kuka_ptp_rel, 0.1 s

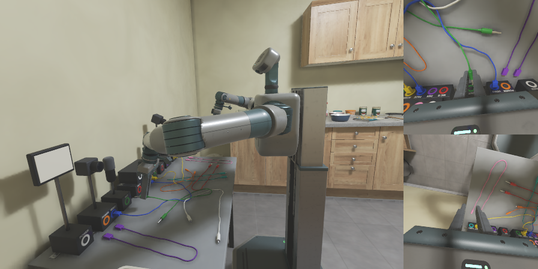R joints 110 91 -92 139 -88 91 -131, 404 -439 1022, 28 0 -96, 0 100 0, 31. L joints 93 50 -105 107 -105 70 -117, 644 291 871, 26 1 -97, -3 100 0, 12. Torso joints 670. Base. Camera 235 1039 1301, 17 -96 -20, -99 -16 -6

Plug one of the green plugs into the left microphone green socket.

L: PTP_REL {A1 -0.34, A2 -0.52, A3 -0.15, A4 -1.21, A5 0.06, A6 -0.55, A7 -0.57}
L: GRIP(0.0)
